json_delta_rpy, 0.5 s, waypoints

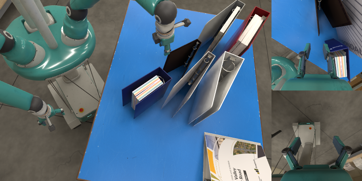R 414 -197 824, 0 0 -100, 0 -100 0, 96. L 532 407 1158, -3 24 -97, 97 -21 -8, 40. Camera 854 -3 1794, -31 26 -91, 56 83 5

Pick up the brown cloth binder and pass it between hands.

{"right": {"position": {"x": -0.2, "y": 0.0, "z": 0.1}}, "left": {"position": {"x": 20.6, "y": 96.8, "z": -8.4}, "rotation": {"roll": 1.0, "pitch": -4.8, "yaw": 10.6}}}
